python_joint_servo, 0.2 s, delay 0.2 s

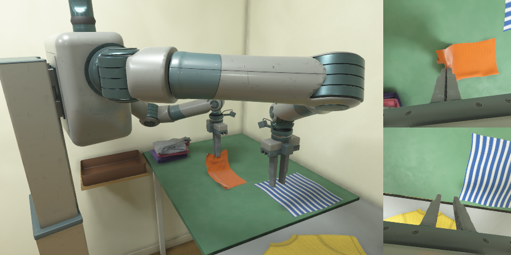R joints 90 50 -116 106 82 -65 -21, 562 -305 921, 0 0 -100, 98 -17 0, 31. L joints 44 17 -50 90 46 -105 40, 610 93 869, 0 -3 -100, -17 -98 3, 2. Torso joints 826. Base. Camera -124 -812 1414, 52 79 -33, 83 -55 -3
right.servo_j([1.570, 0.864, -2.020, 1.857, 1.430, -1.140, -0.371])
right.gripper.move(0.031)
left.servo_j([0.774, 0.296, -0.880, 1.564, 0.797, -1.829, 0.704])
left.gripper.move(0.002)
torso.move(0.826)
base.move(0.000, 0.000, 0.000)

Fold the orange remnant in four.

right.servo_j([1.571, 0.865, -2.020, 1.858, 1.431, -1.140, -0.371])
left.servo_j([0.885, 0.208, -1.074, 1.534, 0.820, -1.856, 0.881])
left.gripper.move(0.000)
